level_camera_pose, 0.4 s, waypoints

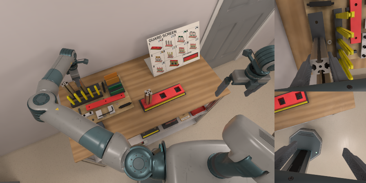R 433 706 352, 0 100 0, 100 0 -1, 128. L -427 932 564, -14 99 -6, 40 0 -92, 40. Base. Camera 1084, -3 89 46, 100 3 0
R608676338500600500600500499128 L393733391486599494540500408040 B500500500

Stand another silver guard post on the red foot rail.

L393718391487599494540500408030
